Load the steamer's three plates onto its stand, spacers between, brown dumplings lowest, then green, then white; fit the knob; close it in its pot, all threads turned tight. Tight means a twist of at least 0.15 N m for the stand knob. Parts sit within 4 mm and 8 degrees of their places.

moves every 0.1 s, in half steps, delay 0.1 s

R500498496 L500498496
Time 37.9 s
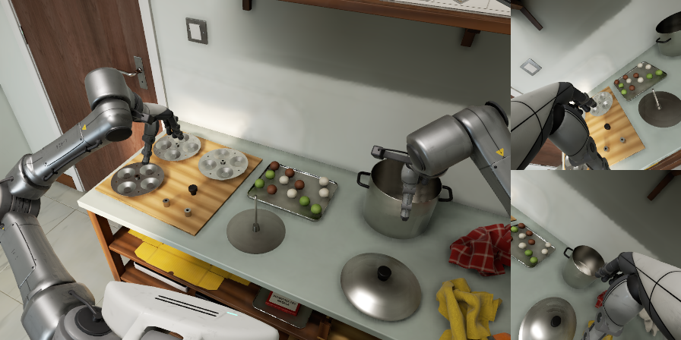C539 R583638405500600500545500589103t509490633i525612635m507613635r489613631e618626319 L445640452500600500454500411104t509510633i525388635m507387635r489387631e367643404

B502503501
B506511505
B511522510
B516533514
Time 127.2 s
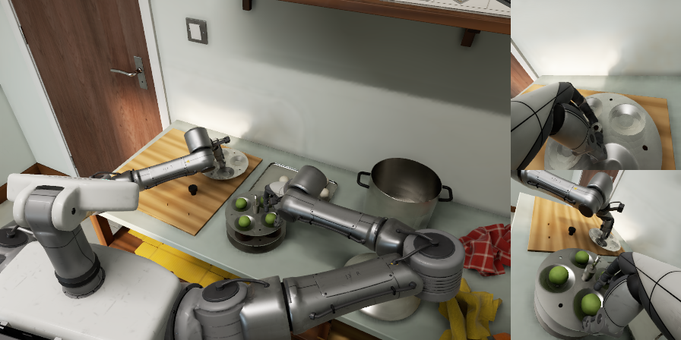C539 R514705454486599495464500593030t513519634i517583636m506547580r489544571e582642362 L473725541533594505516500401005t517465622i519434623m507453576r489456567e387691463

R500472502 Lt500496499m500500497r500499497
R516470522502500498500 Lt500495499m500500497r500499497
R538476546502500496500
R552488567501500494500 Lt500495499i500505498m500500497r500499498
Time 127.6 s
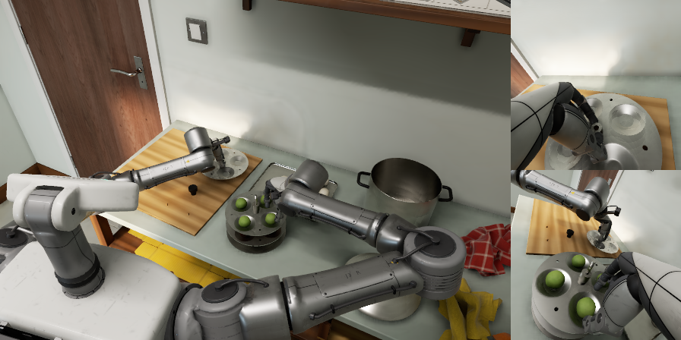C539 R516701456486599495464499593030t513519634i517583636m506547580r489543571e582640362 L473724541533594505517500401005t517465622i519434623m507453572r489456563e387691463

R561496578503500494500e488500549
R567498580503502494500
R567500580503502492500 L496496498t500495499m500499499r500499499
R567508580503502492500 L496488498
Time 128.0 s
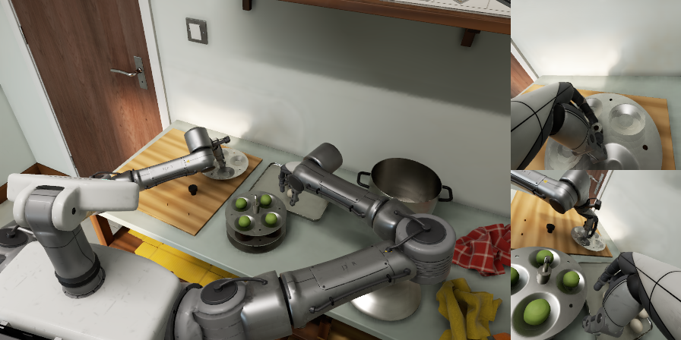C539 R529700472489599496464500593030t513519634i517583636m506547580r489543571e580640370 L473724541533594505516500401005t517465622i518434623m507453569r489455562e387691463

R565516582505500492500 L498476496
R565524578505500492500 L499460484500506500500t500494498i501507498m500499499
R564532576503502492500 L497452464500514500500t500494498i501506498
R562538576503502492500 L498446436500524500500t500494498i501507498e459488508
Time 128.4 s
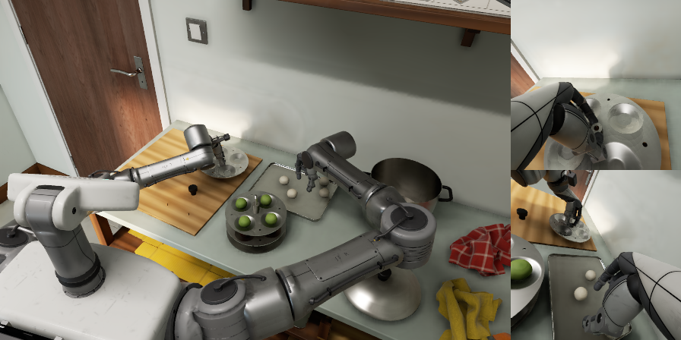C539 R545704492494600498464500593030t513519634i517583636m506547580r489543571e575646385 L473719539533594505514500401005t517465622i518435624m507452568r489454561e384689464

R560542576505502492500 L500444412500532500500t500492498i501508497
R558542571505502492500e457536575 L499442401500538500500t500491497i502509496
R554538565503502492500 L499444400498540500500t500490496i502510495
R542528550 L501444400498540500500t500489496i502511495
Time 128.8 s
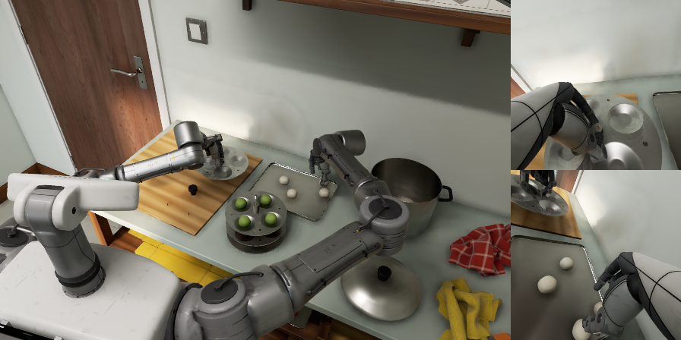C539 R558713508497600499465500594030t513519634i517583636m506547580r489543571e566653400 L474708521533594498491501400005t517464622i519435624m507451568r489454561e373688465

R527520533503500494500 L501444398498540500500t500487496i502512494
R513508515 L501444398498540500500t500488496
L501444398498538502500t500488496e481474508
R498496498502502498500 L503444402498538502500t500488496
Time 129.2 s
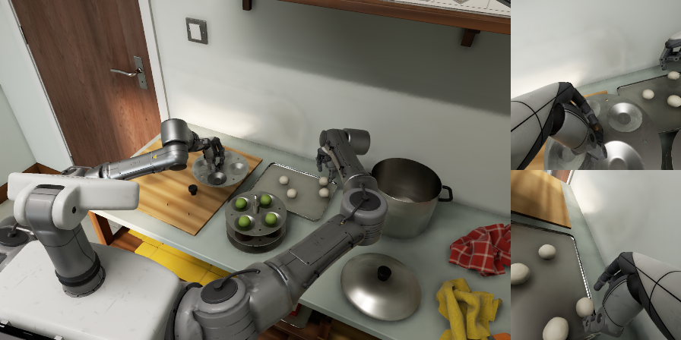C539 R564717515500600500465500594030t513519634i517583636m506547580r489543571e562656405 L474697499531594489463501407004t517464622i519435623m507451568r489454561e367685466

L502448408498536500500t500488496
L500460428498528500500t500488495
L498472452498520500500t500488495
L498484476t500488496
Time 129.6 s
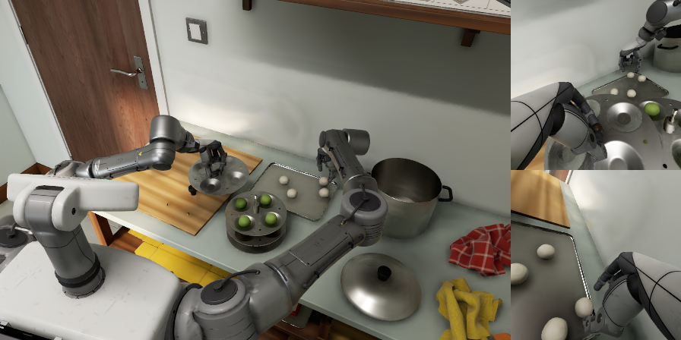C539 R564717515500600500466500594030t513519634i517583636m506547580r489543571e562656405 L475687482528595482444501417004t517464622i519435623m507451568r489454561e366681467

Lt500488496
Lt500488496
Lt500488496
Lt500488496
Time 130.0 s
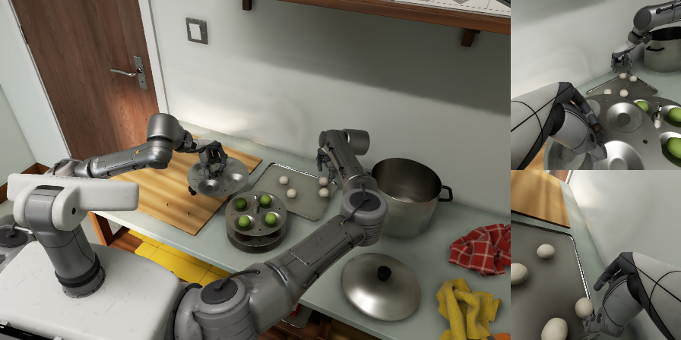C539 R564717515500600500465500594030t513519634i517583636m506547580r489543571e562656405 L475686480527594481441500419004t517464622i519435623m507451568r489454561e366681467

Lt500488496
Lt500488496
R496496496 Lt500488496
Lt500488496
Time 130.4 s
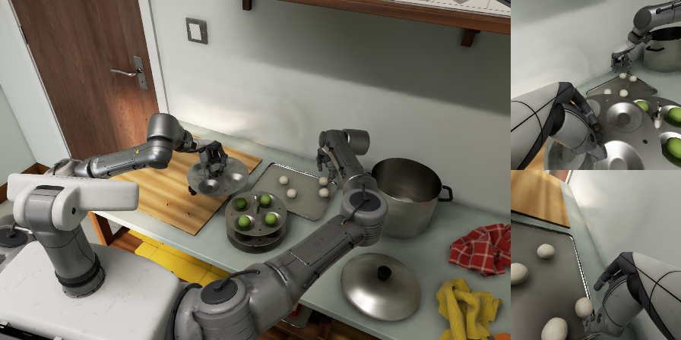C539 R564717515500600500466500594030t513519634i517583636m506547580r489543571e562656405 L475686480527594481441500419004t517464622i519435623m507451568r489454561e366681467

Lt500488496
Lt500488496
Lt500488496
L509498491500502500500t500488496
L526498480500506500500t499488496
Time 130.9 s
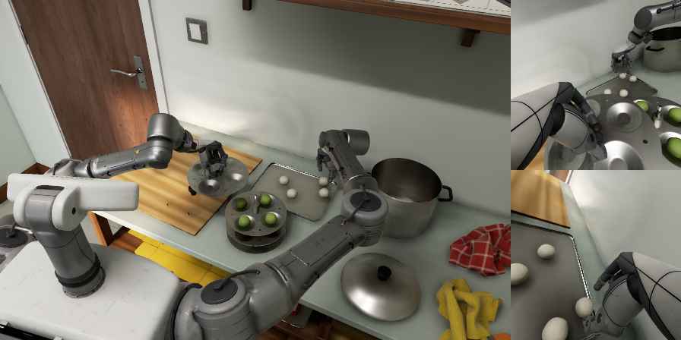C539 R564717515500600500466500594030t513519634i517583636m506547580r489543571e562656405 L475687480527594481441500419004t517464622i519435623m507451568r489454561e367681467

L549496466500508498500t499488496
L572496452498512498500t499488495
L583498443498514498500t499488495
L586498441498516498500t499488496
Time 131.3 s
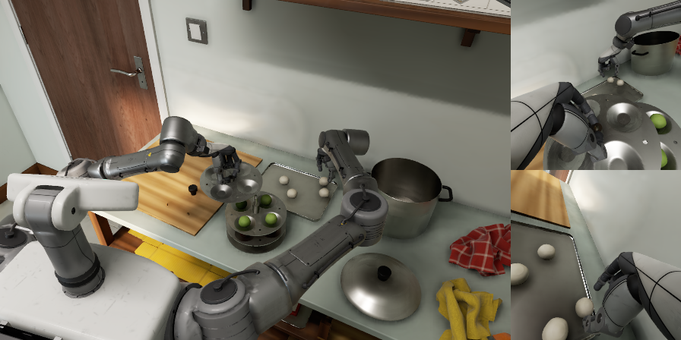C539 R564717515500600500466500594030t513519634i517583636m506547580r489543571e562656405 L487686473526594478435500424004t517464622i519435623m507451568r489454561e376681468

L575498448498514496500t499488496
L554498463500510496500t499488496
L530500477500506498500t499488496
L513504489t499488496
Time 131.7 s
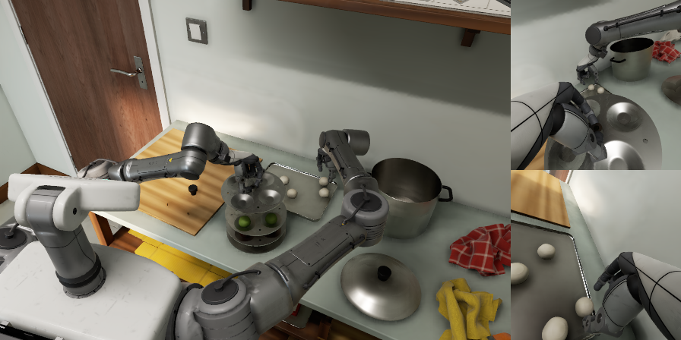C539 R564717515500600500465500594030t513519634i517583636m506547580r489543571e562656405 L502687463525593475428500430004t517464622i519435623m507451568r489454561e391680467

L502510496t499488496
L498514498t499488496
L496516498t499488496
L496518498t499488496
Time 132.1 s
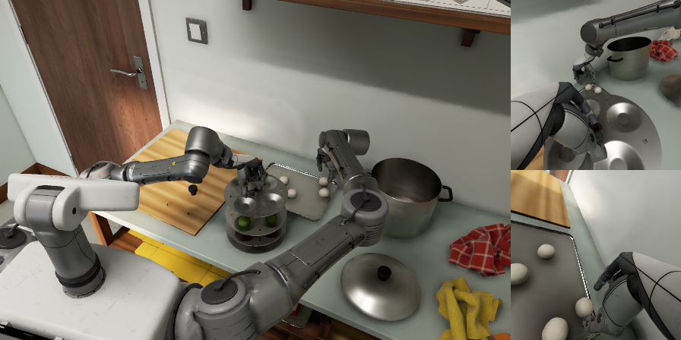C539 R564717515500600500465500594030t513519634i517583636m506547580r489543571e562656405 L503690462525593475428500430004t517464622i519435623m507451568r489454561e392682466

L496514500t499488495
Lt499488495
Lt499488496
Lt499488496
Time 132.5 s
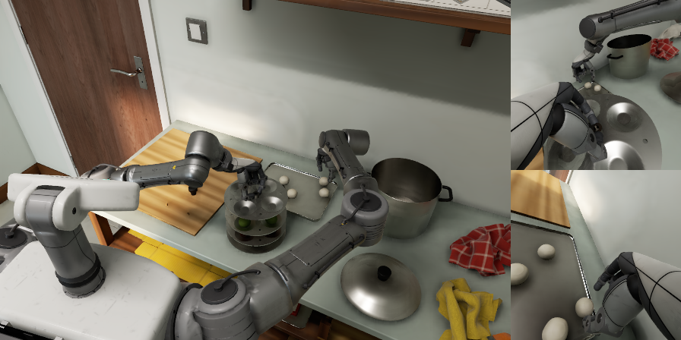C539 R564717515500600500465500594030t513519634i517583636m506547580r489543571e562656405 L503692462525593475428500430004t517464622i519435623m507451568r489454561e391684465

Lt499488496
L498502498t499488496
L498512498t499488496
L498520498t499488496
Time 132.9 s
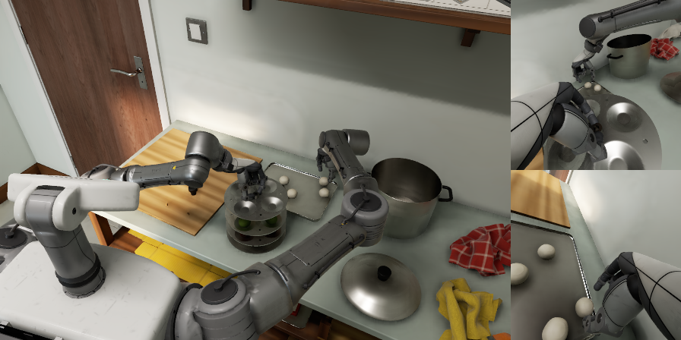C539 R564717515500600500466500594030t513519634i517583636m506547580r489543571e562656405 L503694462525593475428500430004t517464622i519435623m507451568r489454561e391685465

L496518500t499488496
L496510500t499488496
L498502498t499488495
L498498498t499488495
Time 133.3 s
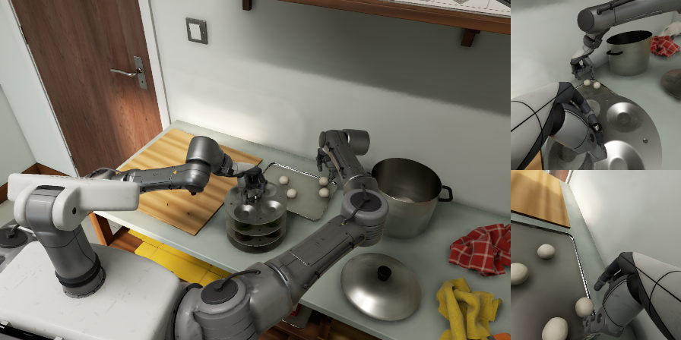C539 R564717515500600500465500594030t513519634i517583636m506547580r489543571e562656405 L503697462525593475428500430004t517464622i519435623m507451568r489454561e390687465

Lt499488496
Lt499488496
R496506498t501503500i500496500 L498498498t499494498i501506497
R496524498t501504500i500495500 Lt500500499i500501500
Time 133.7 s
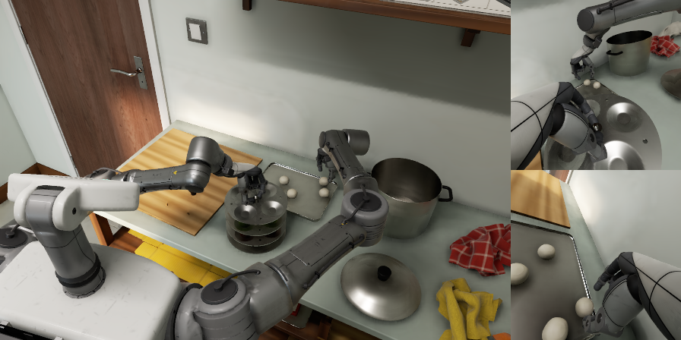C539 R564717515500600500465500594029t513519634i517582636m506547580r489543571e562656405 L503697462525593475428500430005t517464622i519435623m507451568r489454561e390687465

R496530498t501504500i500495500 Lt500501500i500499500
R496524498t501504500i500495500
R496512498i499495500 L492492503t500500499i500499500
Rt500503500i499495500 L485480511t500501500i500499500
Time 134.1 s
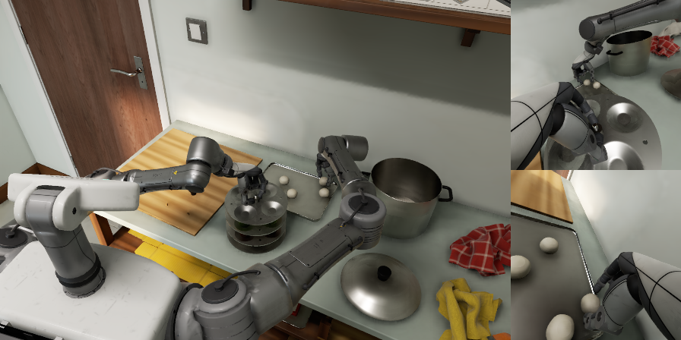C539 R563723515500600500465500594021t514524634i517576636m506547580r489543571e562660405 L503697463525593475428500430007t517466622i518433624m507451568r489454561e390687465

Rt501503500i500494500 L472474522502500500500t499505500i499495500m500500501r500500501e477482510
Rt501504500i500494500 L455476536504500502500t499508500i499491499m500501506r500502505e461478513
Rt500501500i500498499 L437484549506500505500t499507500m500502508r500503507e447478513
R496494498t500504499i500495498m500500499r500500499 L425490556509502509500i499495500m500502508r500502507
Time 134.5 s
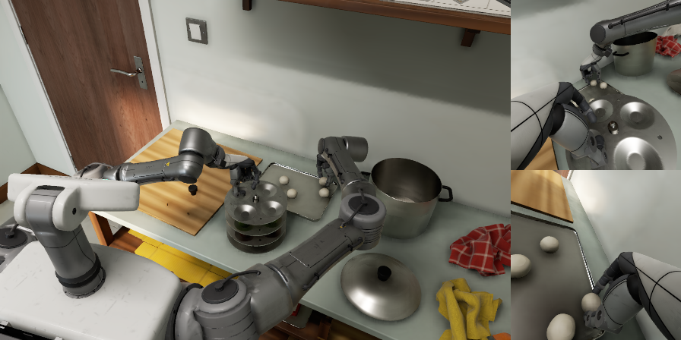C539 R563723515500600500465500594018t514526634i516572636m506547580r489543571e562660405 L494692470524594477428501430017t516472622i517426623m507453573r489456565e382682467

R496486498t500504499m500500497r500500497 L419498555511502513500m499500506r500501505
R496474498t500505499 L415500557513502513500r500500503
R487460489m500500497r500500497e504474496 L415504557513500513500m500499503r500500502
R468442475m500500497r500501497 L417512555513500513500
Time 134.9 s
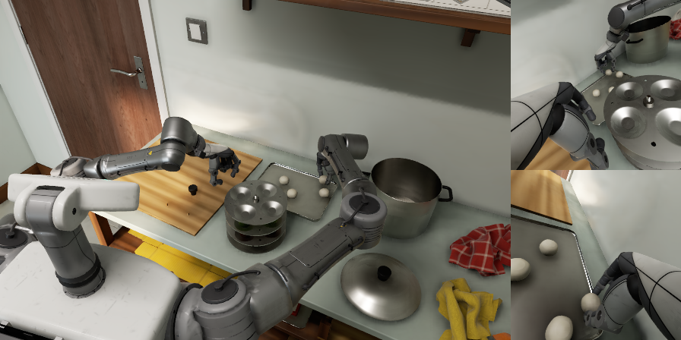C539 R563720515500600500466500594016t515526634i516571635m506547577r489543569e562659405 L479693481516597484427501431020t516474622i517424624m506453579r489457570e371679468

R451428460 L417520555513502513500m500500501
R438426450m500500498 L419528553513502513500
R430422448500498500500 L423528553513500511500
R429422445 L427532550511500511500
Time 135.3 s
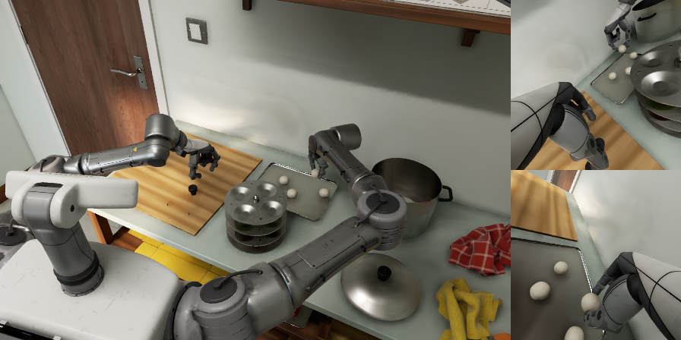C539 R551703505501600501465499594016t515527634i516571635m507547574r489544566e570646393 L459698495506600495427501432020t516474622i517424624m507453580r489457571e354677466

R427426443 L438526541509500511500
R421434441e511460469 L455518528507500507500
R415450436498498502500e506462474 L475510516506502505500
R412466432
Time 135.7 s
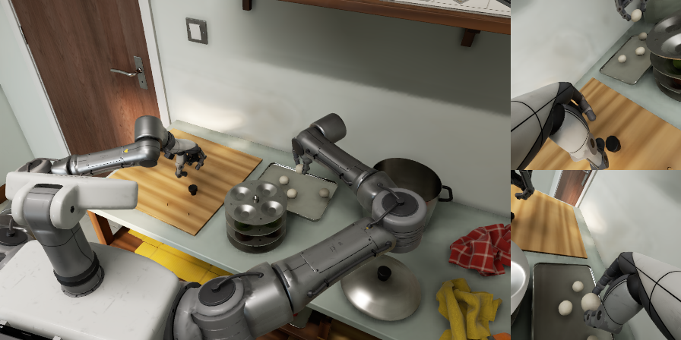C539 R534690492501600501465499594016t515527634i516571635m507547574r489544566e574637385 L449703502500600500426500432020t516474622i517424624m507453580r489457571e347678464

R410478430 L498498500
R408490430
R415504436
R432516448
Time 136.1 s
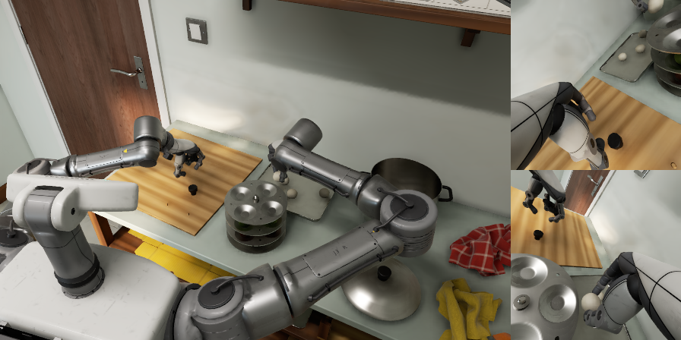C539 R518688480501600501464499593015t515527634i516571635m507547574r489544566e575635381 L449703503500600500426500433020t516474622i517424624m507453580r489457571e347678464

R455522466498498502500
R477524484
R492520495
L498498498
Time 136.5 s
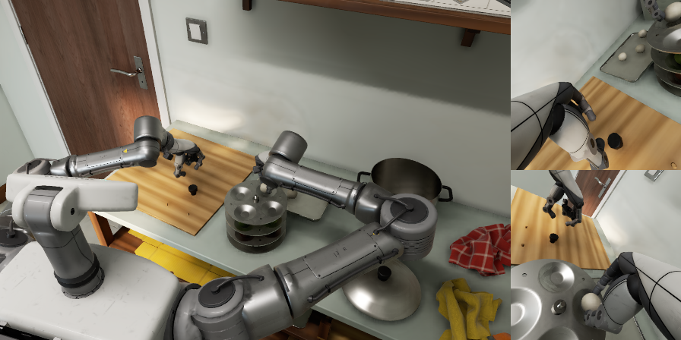C539 R510693474500600500464500593015t515527634i516571635m507547574r489544566e576637381 L449703503500600500426500432020t516474622i517424624m507453580r489457571e347678464

hold
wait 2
Rt499503499r500500499
Rt499503499
R500500500t499503500
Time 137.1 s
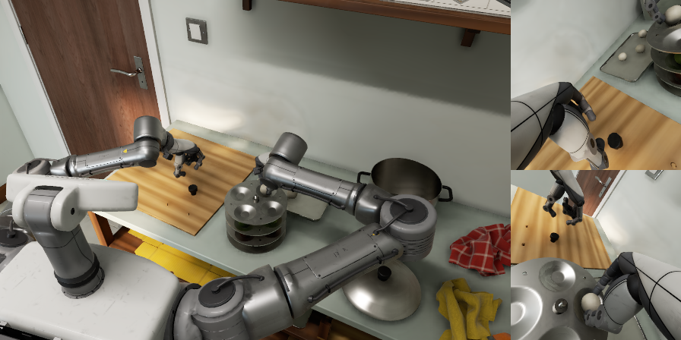C539 R510693474500600500464500593015t515527634i516571635m507547574r489545565e576638381 L449703503500600500426500432020t516474622i517424624m507453580r489457571e347678464

Rt499503500
Rt499504500
Rt499504499
Rt499504499
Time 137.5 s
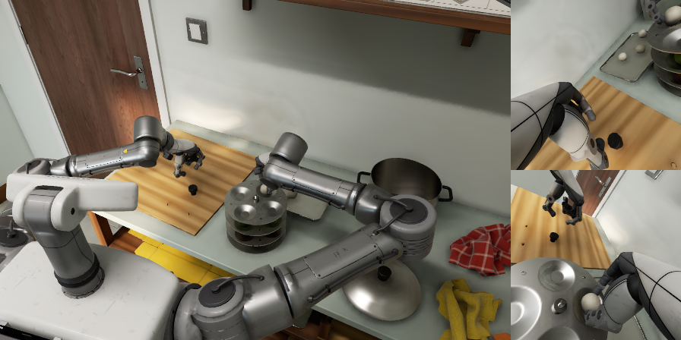C539 R510694474500600500464500593015t515527634i516571635m507547574r489544565e576638381 L449703503500600500426500432020t516474622i517424624m507453580r489457571e347678464

Rt499504499i500496500
Rt499504499 Lt499503504i500497504m500500505
R500498498t499503499i501496500 Lt497512510i499484510m499496522
Rt499504499i501495499 Lt495525512i505472512m499472546
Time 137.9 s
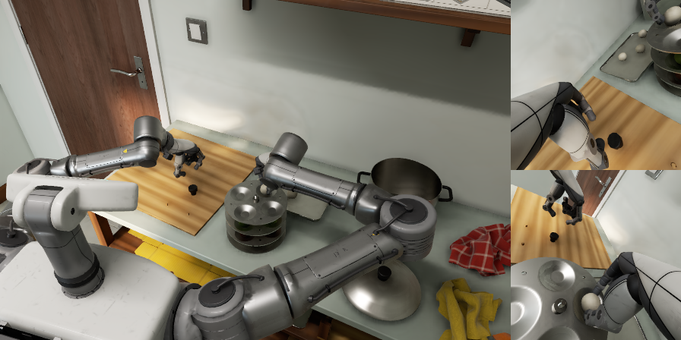C539 R510694474500600500464500593015t515528634i516571635m507547574r489544565e576638381 L449703503500600500426500432021t515475623i517423625m507453581r489457571e347678464

Rt499504499 Lt495529507i507471506m499446547
Rt499505499 Lt496524501i505485501m500442530
Rt499505499 Li505492499m502461509
Rt499505499 Lm502482501
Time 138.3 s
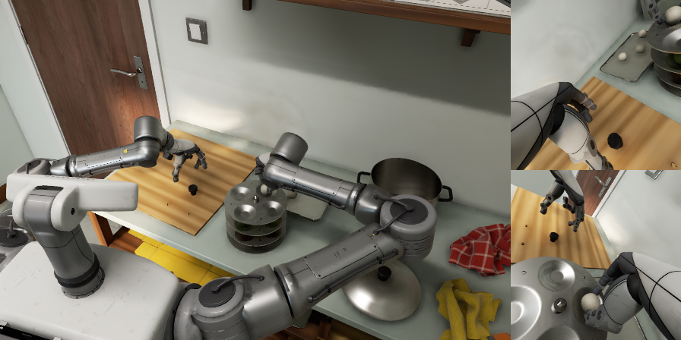C539 R511694474500600500464500593015t515528634i517570635m507547574r489544565e576638381 L449703503500600500426500432097t509507634i523391635m505398636r489457571e347678464

Rt499505499
Rt499503499i500497499 L498502498t500497501i501504501m500502500
Rt500501500i500499500 L498522498t501493501i500508501m500508500
Rt500499500i500501500 L500542498t502490501i500510501m500511500
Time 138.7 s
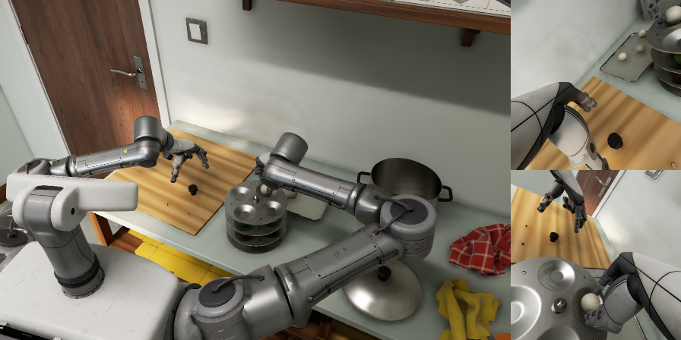C539 R511694474500600500464500593015t515528634i517570635m507547574r489544565e576638381 L449704503500600500426500432103t509509634i526390636m507390636r489457571e347679464

L498550500t502489500i500510500m500511500
R498494498t500499500i500501500 L498544500t501491499i500509499m500511499
R498482498t500499500i500501500 L498526498t501492500i500509500m500511500
R502470502t500497500i500503500 Lt501491500i500509500m500511500
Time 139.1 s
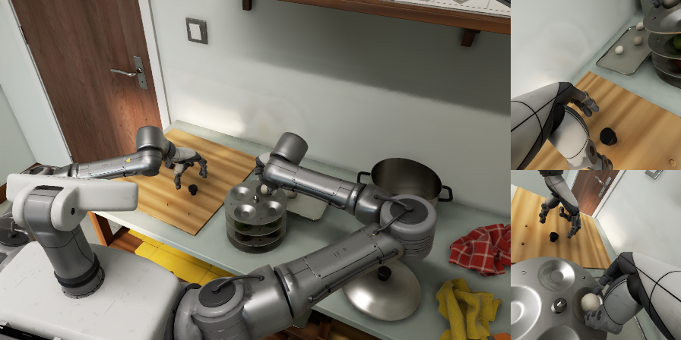C539 R511693474500600500464500593017t515526634i517571636m507547574r489544565e576638381 L449713503500600500426500432078t511496634i526402636m507402635r489457571e347683462

R522470524500494500500t499493500i500509500m500500502r500500502 Lt502490500i500510500m500511500
R544482548500488500500t499492500i500510500r500499504e490488517 Lt502490500i500510500m500505500
R558510565500484500500m500500502r500499505 Lt501492500i500504500m500505500
R564538568500484500500t500498500m500500504 Lt500497500i500504500m500503500
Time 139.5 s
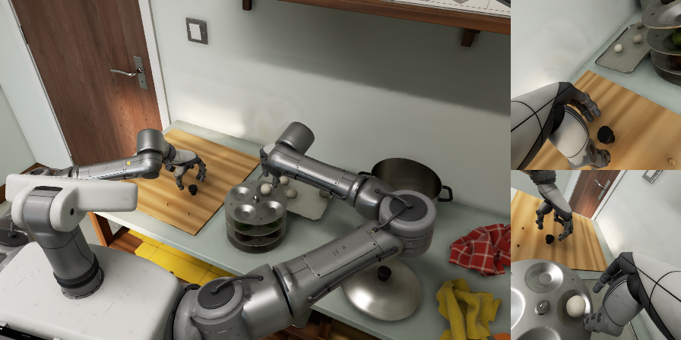C539 R517689481500600500458500591028t513519634i517581636m507547576r489544568e574636384 L449714502500600500426500432052t513484634i526416636m507415635r489457571e347684462

R559566559502486500500i499501500m500500504r500500502 Lt500497500m500503500
R550582549502488498500r500500501 Lt500498500i500504500r500500499
R540590542502490498500r500500501 L498498498t500499500i500501500r500500501
R535586537502492498500m500500501
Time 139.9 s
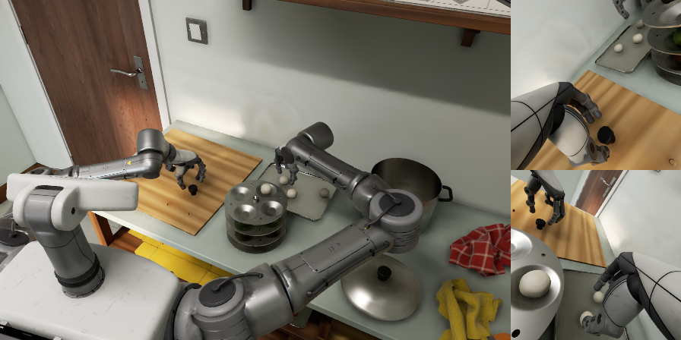C539 R529703494500600499449500586030t513519634i516583636m507547579r489543571e572646391 L449714503500600500426500432046t514480634i526419636m507418635r489457571e346684462

R526568526502494498500e485542529 Lr500500501
R517546516e488528523
R507522507e493516515
Re495510510
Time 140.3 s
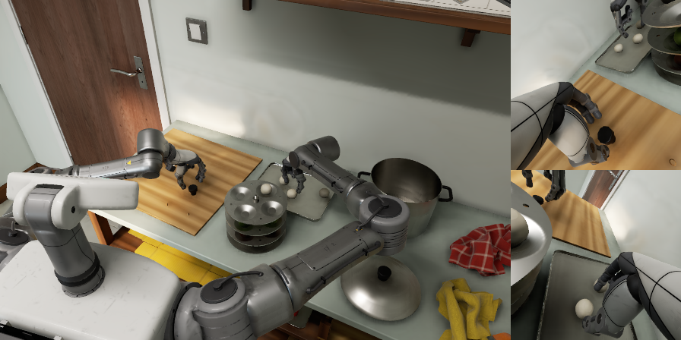C539 R534717500500600500446500584030t513519634i516583636m507547580r489543571e570652395 L449714503500600500426500432046t513480634i526419636m507418635r489457572e346684462

R498498498500498500500
hold
hold
hold
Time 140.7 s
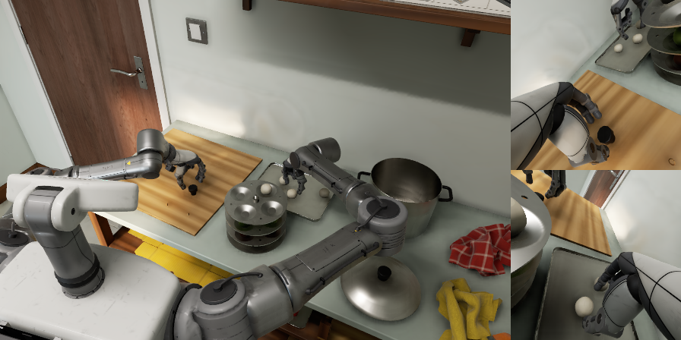C539 R534717500500600500445500583030t513519634i516583636m507547580r489543571e570652395 L449714503500600500426500432046t513480634i526419636m507418635r489457572e346684462

hold
R498496498
R496496498
hold
R498498498
hold
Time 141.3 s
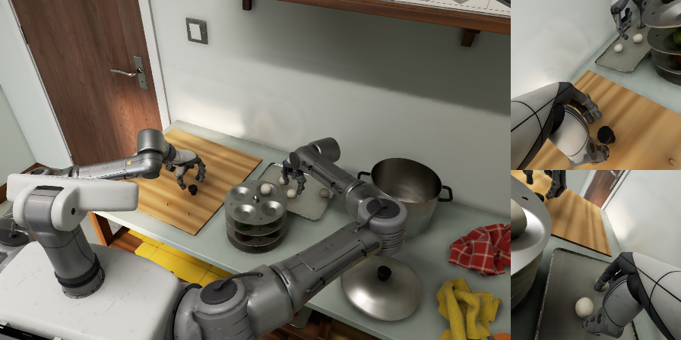C539 R534717500500600500445500583030t513519634i516583636m507547580r489543571e570652395 L449714503500600500426500432046t513480634i526419636m507418635r489457572e346684462

hold
Le495476506
L500498498e485440513
Le482414517
Le485408515
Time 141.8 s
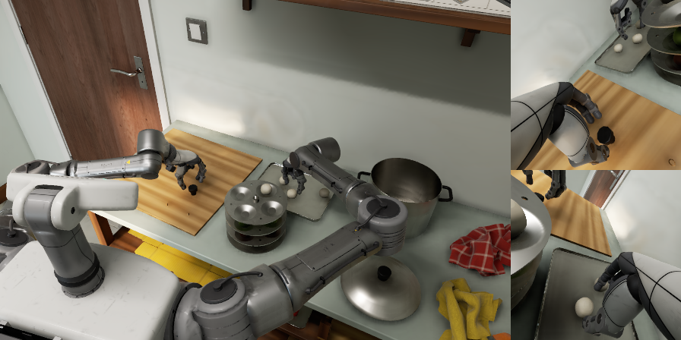C539 R534717500500600500445500583030t513519634i516583636m507547580r489543571e570652395 L449714503500600500426500433046t513480634i526419636m507418635r489457572e344673464

Le495404514
Le501410510
Le503410508
Le510412505
